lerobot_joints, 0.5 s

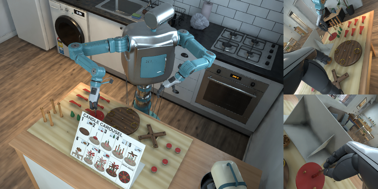R joints 114 92 -106 118 -121 75 -118, 421 -493 1112, 0 0 -100, 84 -54 0, 0, tips 15 40 124, 24 53 125, 6 54 125. L joints 95 14 -74 78 102 -72 -23, 478 -48 1181, 0 0 -100, -5 100 0, 96, tips 15 12 123, 21 -106 124, 4 -106 125. Torso joints 388. Base. Camera 1460 -623 2264, -66 27 -70, 31 95 8
{"right_j1.pos": 114.0, "right_j2.pos": 92.2, "right_j3.pos": -105.6, "right_j4.pos": 118.0, "right_j5.pos": -121.1, "right_j6.pos": 75.4, "right_j7.pos": -118.1, "right_grip.pos": 0, "right_thumb_x.pos": 15.1, "right_thumb_y.pos": 39.8, "right_thumb_z.pos": 124.1, "right_index_x.pos": 24.1, "right_index_y.pos": 52.8, "right_index_z.pos": 125.4, "right_middle_x.pos": 6.1, "right_middle_y.pos": 54.4, "right_middle_z.pos": 125.2, "left_j1.pos": 94.8, "left_j2.pos": 13.7, "left_j3.pos": -73.8, "left_j4.pos": 77.9, "left_j5.pos": 101.7, "left_j6.pos": -72.1, "left_j7.pos": -23.2, "left_grip.pos": 100, "left_thumb_x.pos": 15.2, "left_thumb_y.pos": 12.0, "left_thumb_z.pos": 123.1, "left_index_x.pos": 21.2, "left_index_y.pos": -105.7, "left_index_z.pos": 124.2, "left_middle_x.pos": 4.1, "left_middle_y.pos": -106.2, "left_middle_z.pos": 125.3, "t1.pos": 388.2, "forward.pos": 0.0, "left.pos": 0.0, "turn_left.pos": 0.0}

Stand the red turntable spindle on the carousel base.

{"right_j1.pos": 121.0, "right_j2.pos": 75.8, "right_j3.pos": -115.4, "right_j4.pos": 131.3, "right_j5.pos": -121.7, "right_j6.pos": 85.3, "right_j7.pos": -89.8, "right_grip.pos": 0, "right_thumb_x.pos": 16.1, "right_thumb_y.pos": 48.3, "right_thumb_z.pos": 121.3, "right_index_x.pos": 23.2, "right_index_y.pos": 48.7, "right_index_z.pos": 124.0, "right_middle_x.pos": 5.9, "right_middle_y.pos": 50.8, "right_middle_z.pos": 123.7, "left_j1.pos": 94.8, "left_j2.pos": 13.6, "left_j3.pos": -73.7, "left_j4.pos": 77.8, "left_j5.pos": 101.7, "left_j6.pos": -72.2, "left_j7.pos": -23.2, "left_grip.pos": 100, "left_thumb_x.pos": 15.1, "left_thumb_y.pos": 12.0, "left_thumb_z.pos": 123.1, "left_index_x.pos": 21.2, "left_index_y.pos": -105.7, "left_index_z.pos": 124.2, "left_middle_x.pos": 4.1, "left_middle_y.pos": -106.2, "left_middle_z.pos": 125.3, "t1.pos": 387.6, "forward.pos": 0.0, "left.pos": 0.0, "turn_left.pos": 0.0}
